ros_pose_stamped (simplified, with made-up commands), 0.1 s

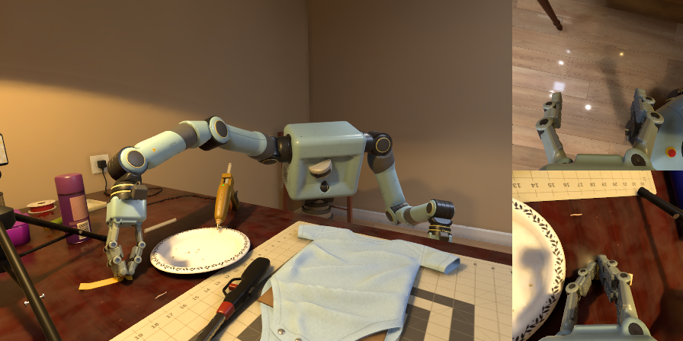R 734 -631 766, 55 5 -83, 50 -82 29, 2. L 489 249 491, 35 -26 -90, -59 -81 0, 104. Camera 1249 -424 1044, -98 11 -19, 12 99 -5
right_pose: {position: {x: 0.7343, y: -0.6309, z: 0.7658}, orientation: {x: 0.910, y: 0.296, z: 0.283, w: 0.066}}
right_gripper: {position: 0.0023}
left_pose: {position: {x: 0.4889, y: 0.2494, z: 0.4913}, orientation: {x: 0.928, y: -0.300, z: 0.211, w: 0.071}}
left_gripper: {position: 0.1040}

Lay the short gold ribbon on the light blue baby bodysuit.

right_pose: {position: {x: 0.7249, y: -0.6257, z: 0.7824}, orientation: {x: 0.911, y: 0.295, z: 0.282, w: 0.063}}
right_gripper: {position: 0.0046}
left_pose: {position: {x: 0.4890, y: 0.2492, z: 0.4912}, orientation: {x: 0.928, y: -0.301, z: 0.211, w: 0.070}}
